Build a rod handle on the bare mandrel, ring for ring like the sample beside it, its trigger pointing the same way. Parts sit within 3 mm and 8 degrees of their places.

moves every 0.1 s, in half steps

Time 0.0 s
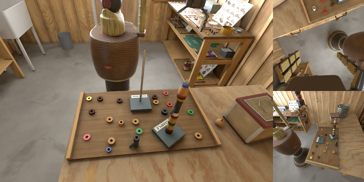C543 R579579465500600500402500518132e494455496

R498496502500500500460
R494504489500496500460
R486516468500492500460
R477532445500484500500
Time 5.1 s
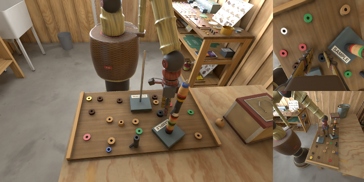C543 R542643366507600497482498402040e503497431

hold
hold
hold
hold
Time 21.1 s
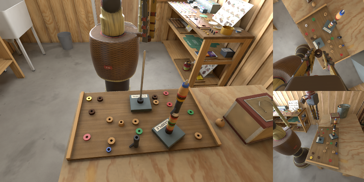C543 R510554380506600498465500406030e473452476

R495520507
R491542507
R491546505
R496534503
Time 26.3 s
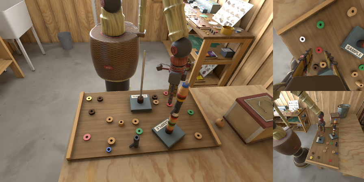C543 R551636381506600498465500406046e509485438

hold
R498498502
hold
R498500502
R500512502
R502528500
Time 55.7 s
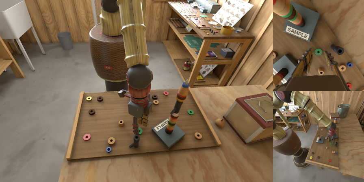C543 R508642338506600497450500413046e485500416

R498532502
R499520504500502500481
R499508504
R499504504
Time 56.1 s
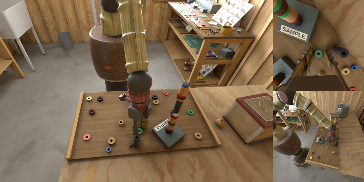C543 R508647338506600497449500414045e486504414

hold
hold
hold
hold
hold
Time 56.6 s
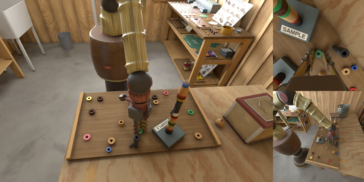C543 R508647338506600497449501414031e486504413

R498500502498498500494
hold
hold
R497474504
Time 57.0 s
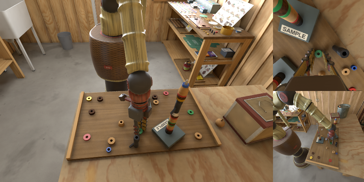C543 R508647338506600497449500414030e486504414

R497444508
R496408517
R495392525
R495386525500498500500
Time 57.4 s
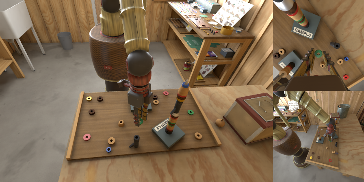C543 R507628342506600495449499414030e484491421

R495388525502494500500
R495390525502494500500
R493388525502494500500
R493388527502492500500
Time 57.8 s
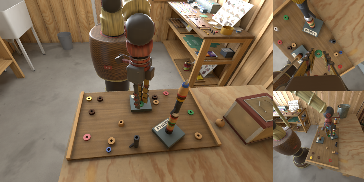C543 R506604347506600496454499411030e481477433

R494388531502492500500
R494390533502492500500
R494390535502490500500
R495392541500492500500
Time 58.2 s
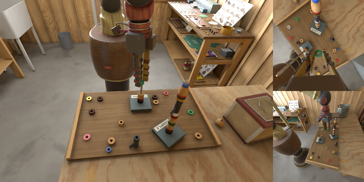C543 R505581354507600496459500409030e478466446

R498396547500492502500
R504402560502492502500
R509410569502494500500
R514426579502496500500
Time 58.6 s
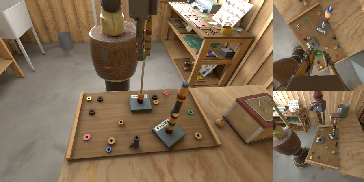C543 R507562367506600496463499407030e475456462

R517440583502496500500
R515460569
R512476547
R508488527
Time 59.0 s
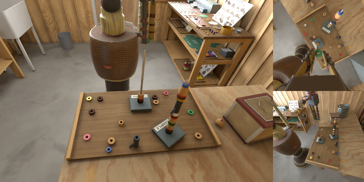C543 R510555380506600497465499406030e473451475

R502492514
hold
hold
hold
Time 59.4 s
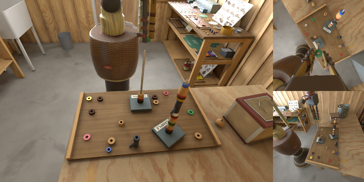C543 R510554381506600497465500406030e473450476

R499496504
R499500504
R497520504
R495538505
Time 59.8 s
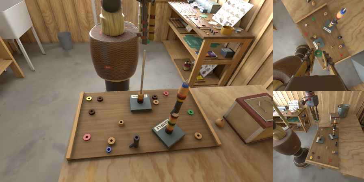C543 R510558381506600497465500406030e473451476

R495542505
R497536504
R497526504
R498520502
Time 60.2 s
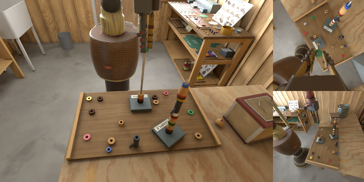C543 R510566381506600497465500406030e474452473

R498518502
R498522502500500498500
R497532504497500492500
R495546505494500487500
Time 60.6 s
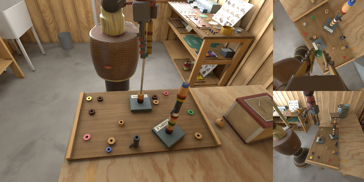C543 R510573381510599496465500406030e474453471

R495566505491500477500
R495586505490500469500
R493596505488500467500e487520459
R495600505488500469500e487528447
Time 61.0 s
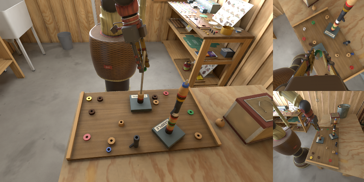C543 R509592381531595489465501406031e471456467

R495598505491502481500e496536440
R497598504495502493500
R499598504498500498500
R498594502
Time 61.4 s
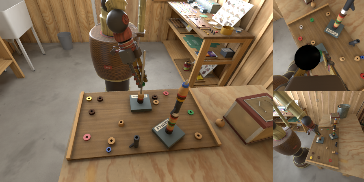C543 R508614381536592487465500406030e472464454

R498576502
R499554504
R499534504
R499520504500500500511
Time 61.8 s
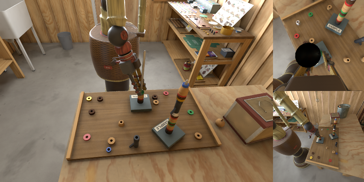C543 R508625382537592486465500406030e473472447

R498508502500500500500
hold
hold
hold
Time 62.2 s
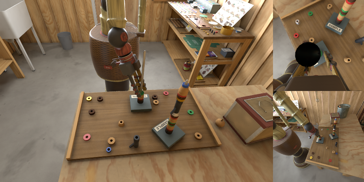C543 R508626382537592486465500406042e473473446

hold
hold
hold
R478482513500500502504
R452470522501500504500
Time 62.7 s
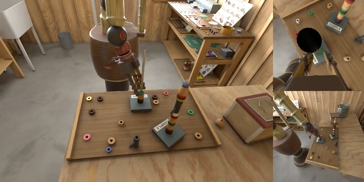C543 R505624383536592487465500406041e472472447

R427474528503500508500
R407488532506500513500
R396506524507500519500
R393520512509500523500
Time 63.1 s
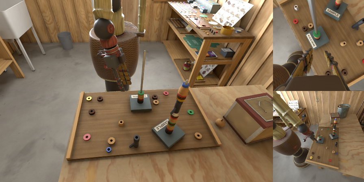C543 R485623388526596490465500406045e466468450

R392530504509500525500
R393536500509500523500
R397538501507500521500
R403536501507500519500
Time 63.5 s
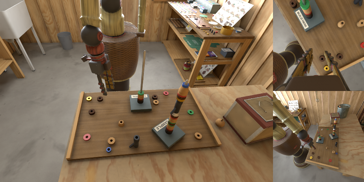C543 R463632388511599496465500406045e459471443

R428528501504500514500
R454520500
R474512501
R486508502
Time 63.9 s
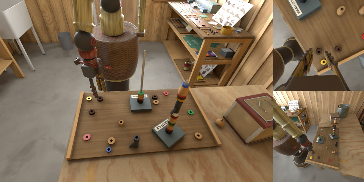C543 R454636387507600497465500406045e455474439

R494502503
hold
hold
R495512505
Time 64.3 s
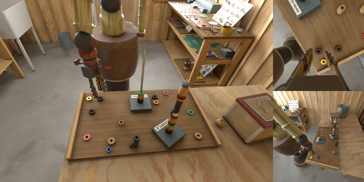C543 R454637387507600497465500406045e455475438

R493528505
R493538505
R496536503
R498526502
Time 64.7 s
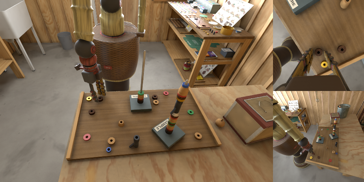C543 R453645388507600498465500406045e453480434

R498516502500500500481
R499508504
R498502502
hold
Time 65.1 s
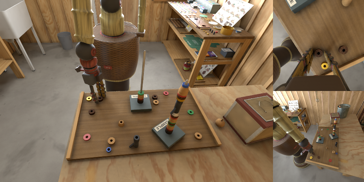C543 R453647388507600498465501406044e453482432

hold
hold
hold
hold
hold
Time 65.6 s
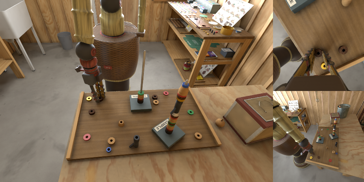C543 R453647388507600498465500406031e453482432

R504474501498500500494
R510448503
R521420503500500500500
R531408504
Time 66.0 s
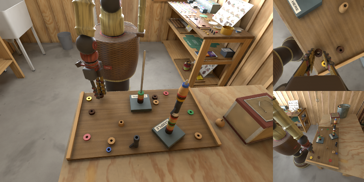C543 R455637388506600497465499406031e456475438

R536402501
R541404503
R543404502
R544404500
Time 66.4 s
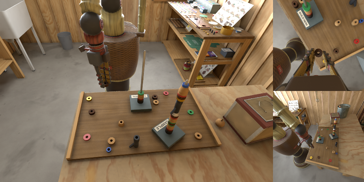C543 R464617388506600497465499406030e461463453

R547404502
R549404502
R549406502
R550408499
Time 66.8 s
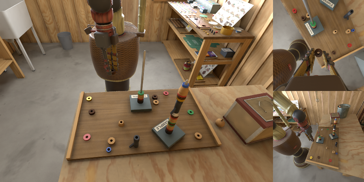C543 R475597388506600497465499406030e465455466

R554410497
R558412494
R559412492
R561414490
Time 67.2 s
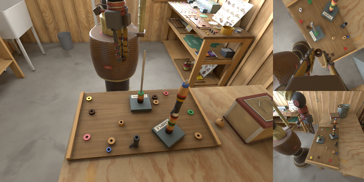C543 R487578387506600497465499406030e468451475

R565418487
R567422485
R567430485
R562438484
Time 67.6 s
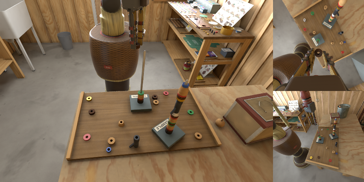C543 R502561383506600497465500406030e471450478

R547454488
R529470492
R516484498
R508488499
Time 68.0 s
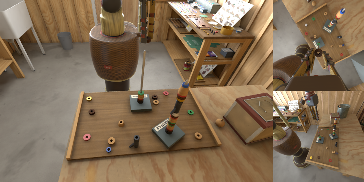C543 R510555381507600498465500406030e473450476

R502492502500500500500
R498496502
R498498502
hold
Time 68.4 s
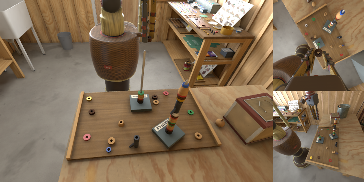C543 R510554381506600498465500406030e473450476

R497500504
R493518505
R487536508
R489542506
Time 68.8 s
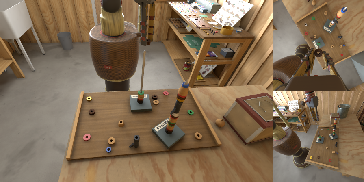C543 R509559381506600498465500406030e473451475

R494536503
R497528504
R499520504
R499518504
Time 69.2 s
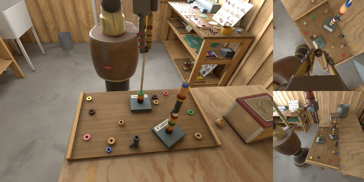C543 R509566381506600498465500406030e474452473

R498520502
R496528503497500494500
R496542503494500489500
R495564505491500479500e493506481
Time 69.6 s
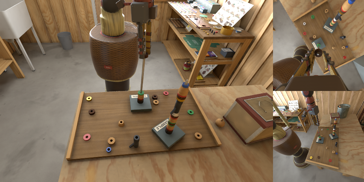C543 R509573381510599496465500406030e474453471

R495582505490500471500e490510471
R495592505488500467500e487518461
R495598505488500469500e490530451
R495600505491500479500e496536440
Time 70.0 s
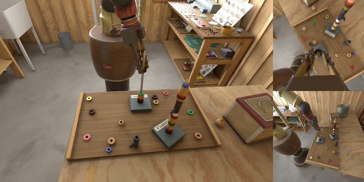C543 R508593382532594489465501406031e471456464

R496600503494500489500
R498598502
R499594504498500498500
R499574504
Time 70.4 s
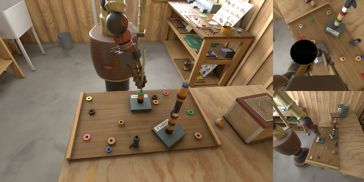C543 R508616382536592487465501406031e472466451

R499552504
R499532504
R498520502498500500511
R498508502
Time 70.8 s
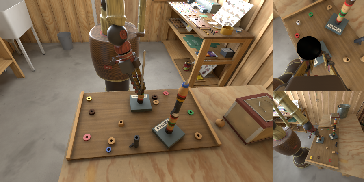C543 R508625382536592486465500406030e473472446

hold
hold
hold
hold
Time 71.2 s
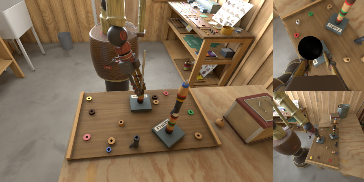C543 R508625382536592486465500406041e473472445

hold
hold
R479482511500500500504
R461468523
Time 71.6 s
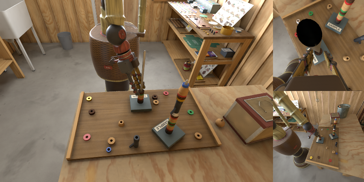C543 R505623383536592486465500406042e472471447

R455462542500500502500
R463470559503500504500
R494480563503500506500
R530488559503500508500
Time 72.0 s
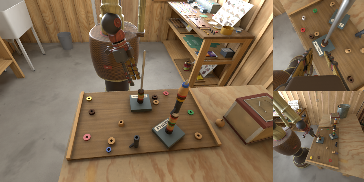C543 R501618395534593487465500406046e469464457

R568496545503500510500
R592502528506500511500
R600508509506500511500
R600510493506500511500
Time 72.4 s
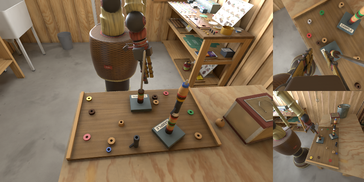C543 R521619399525596490465499406046e481463457

R598514481506500511500
R597514473506500511500
R594516465506500511500
R592518460504500512500
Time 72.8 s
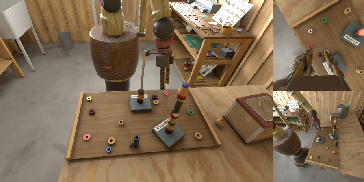C543 R543623392515599494465500406046e497469449

R589522456503500510500
R587522452503500508500
R584524449503500508500
R582526445501500506500
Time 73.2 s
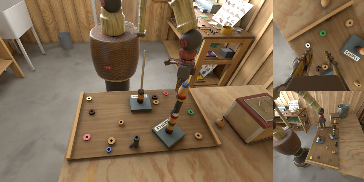C543 R562629380507600498465500406046e511482441

R578528445501500504500
R570526448
R549520461
R529512474
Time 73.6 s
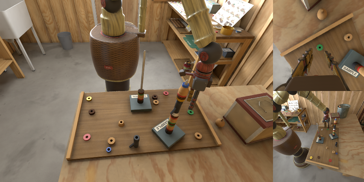C543 R575636370505600498465500406046e521496434

R514504486
R505502495
R502500500
hold
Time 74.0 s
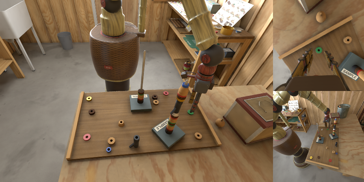C543 R577637368506600498465500406046e522498433

hold
hold
R500512502
R502528500
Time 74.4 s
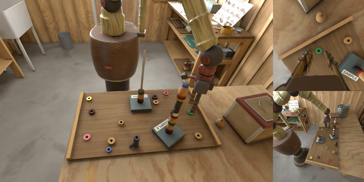C543 R577639368506600498465500406046e523499432

R502538500
R500536502
R501526504
R498514502498500498481
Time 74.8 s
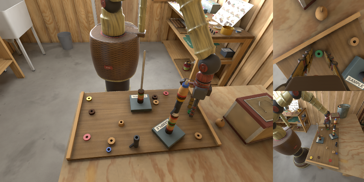C543 R578646368506600498465500406046e525505430

R498506502
R498502502500500500500
hold
hold
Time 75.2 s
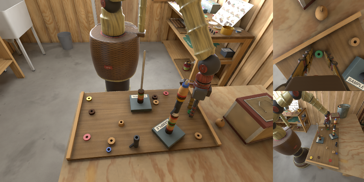C543 R578647368506600498465501406044e525506430

hold
hold
hold
hold
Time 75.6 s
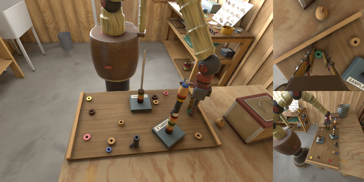C543 R578647368506600498465501406031e525506430

R490476501
R480448503498500500494
R469418506
R455404512
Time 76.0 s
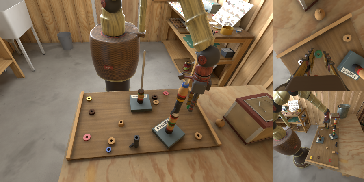C543 R573635368507600497465500406031e521498433

R447400511
R443404511
R441408512
R439408514
